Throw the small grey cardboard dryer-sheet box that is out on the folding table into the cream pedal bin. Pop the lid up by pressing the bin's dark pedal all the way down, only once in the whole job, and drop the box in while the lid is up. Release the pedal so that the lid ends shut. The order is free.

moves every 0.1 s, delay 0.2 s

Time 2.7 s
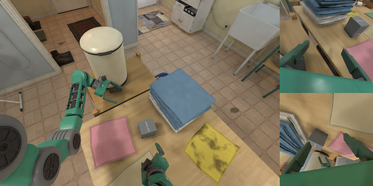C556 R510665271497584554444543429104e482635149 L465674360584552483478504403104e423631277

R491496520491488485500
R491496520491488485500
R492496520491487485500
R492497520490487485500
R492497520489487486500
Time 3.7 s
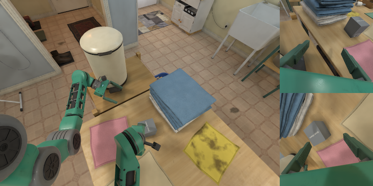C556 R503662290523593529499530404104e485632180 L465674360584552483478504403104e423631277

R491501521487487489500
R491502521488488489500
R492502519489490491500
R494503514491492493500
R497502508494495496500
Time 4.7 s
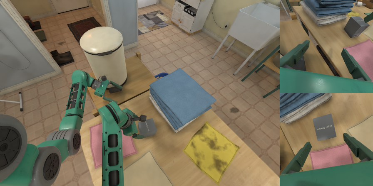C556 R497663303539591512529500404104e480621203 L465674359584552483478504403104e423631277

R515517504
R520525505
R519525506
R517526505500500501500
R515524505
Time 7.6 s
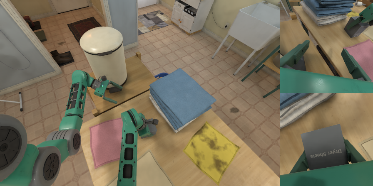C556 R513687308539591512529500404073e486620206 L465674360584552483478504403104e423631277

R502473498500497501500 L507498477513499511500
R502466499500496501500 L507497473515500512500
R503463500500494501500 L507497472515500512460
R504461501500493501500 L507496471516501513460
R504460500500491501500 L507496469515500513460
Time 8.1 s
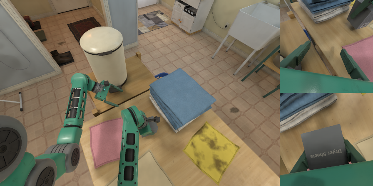C556 R514677308538592513532500405073e486621205 L468673351576565494477517404091e425632261

R504457499500490501500 L506496468515500513460
R504454499501489501500 L506495468515501513460
R505452499501488501500 L506496467515501514460
R505451500501487502500 L506496469515501514460
R504446501501486502500 L506496469514501514462
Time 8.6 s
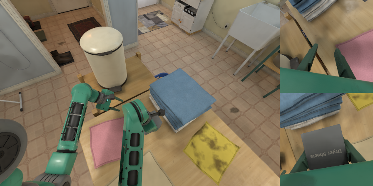C556 R516657307534592519546502411073e488620203 L471671337560579512471535411047e423629236

R503443501502485501500 L507496470514501514500
R502441501502483500500 L507498472513501514500
R501440501502482500500 L508500475513501513500
R500439502503482500500e508488516 L509502480511501512500e467489501
R498440503503483500500 L510503487510501510500
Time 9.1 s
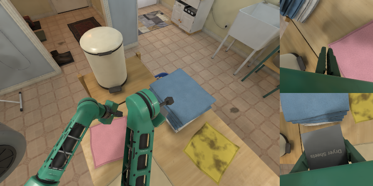C556 R517633307526592529565505425073e490616205 L474669323542586530460547421002e406620219

R496441503503483499500 L511506493508501508500
R494444503503483499500 L513508498507500506500
R494456503503486499500 L511510504503500504500
R495468503502490499500 L509510506
R496482502501495500500
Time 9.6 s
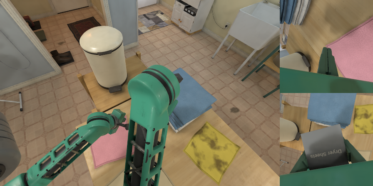C557 R522605308517590540584507447073e499609212 L484672316529586542451552430000e395619226

R498492501501498500500
L500500500
R500500500
hold
hold
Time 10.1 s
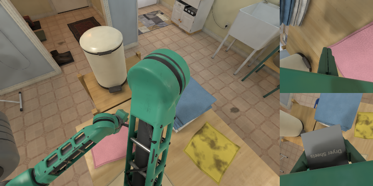C557 R520597309514589543589508455073e500605214 L486674318527586543450551430000e397621229

hold
R500501500
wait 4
B505504506
B515511517
B526520531
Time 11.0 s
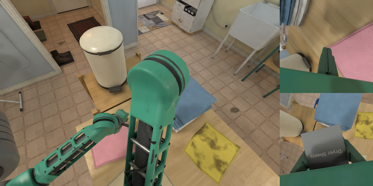C557 R520597309514589543589508455073e500606213 L486674318528586543450551430000e397621229

B535529542
B542535552
R499499501 B548540558
B550542562
B551543563
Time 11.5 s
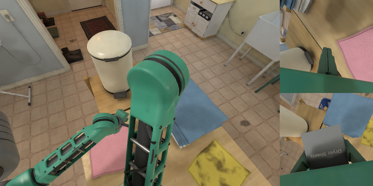C557 R514597313513589544590508457073e496606217 L480674321526586544452551429000e393621230

B548540559
B545537554
B538531546
B530524537
B520516525
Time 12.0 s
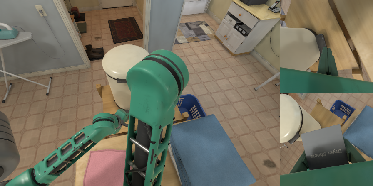C557 R515597312514589544590508456073e496605217 L481674321527586544451551429000e393621230

B510508512
hold
hold
hold
hold
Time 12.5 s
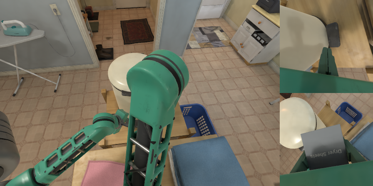C557 R517597310514589543589508456073e498606214 L483674319527586543451551429000e395621228

hold
hold
L504510502
L509521503
L512530504
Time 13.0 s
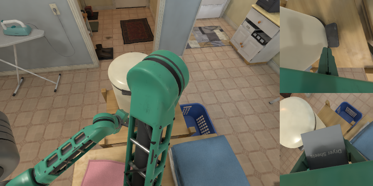C557 R517600312514589543589508455073e498609217 L484677321527586543451551430000e395624232

L513531504
L510529504
L507524503
L503518501
L500515500
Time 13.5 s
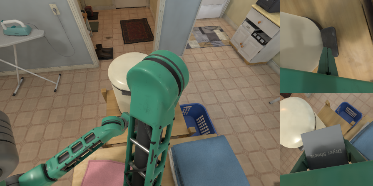C557 R517597310514589544589508456073e498606214 L488687321527586543451551429000e398625233

L500513500
L499514500
L499518500
L499520500
L499520500
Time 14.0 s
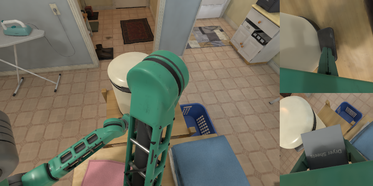C557 R517600312514589543589508455073e498609217 L489695323528586544451552430000e399629237

L499520500
L499519500
L499518500
L499517500
L499516499
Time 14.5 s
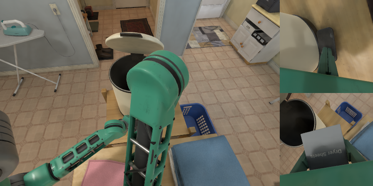C557 R517600312514589543589508455073e498609217 L489700323528586544451552430000e399630237

hold
L499513499
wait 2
R495499511
R489498523
R482497539
